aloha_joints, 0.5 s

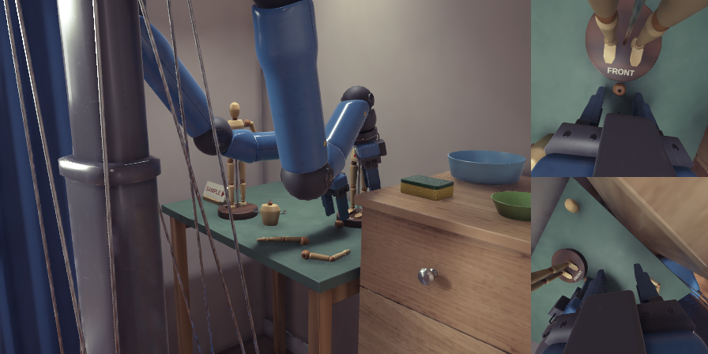R joints -10 11 108 -9 -108 59, 523 -172 164, 21 -11 -97, -79 -61 -10, 51. L joints -25 27 62 -2 -74 8, 600 -23 45, 24 -8 -97, -30 -95 0, 51. Torso joints 705. Base. Camera -583 -714 474, 76 61 -23, 63 -78 -2
[-0.443, 0.475, 1.079, -0.032, -1.298, 0.141, 0.55, -0.173, 0.192, 1.882, -0.155, -1.877, 1.032, 0.54, 0.705, 0.000, 0.000, 0.000]

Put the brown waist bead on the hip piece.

[-0.440, 0.500, 0.990, -0.031, -1.232, 0.140, 0.55, -0.172, 0.193, 1.880, -0.154, -1.878, 1.033, 0.54, 0.705, 0.000, 0.000, 0.000]
